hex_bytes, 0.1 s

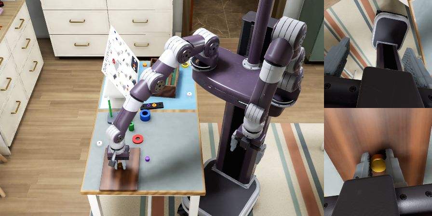R -199 1343 975, 0 100 0, 100 0 -1, 27. L 314 1073 834, 0 100 0, -80 0 60, 94. Base. Camera 2190, 0 70 71, 100 0 0

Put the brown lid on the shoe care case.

80A800780800800800FC9800800800800800800000800800800
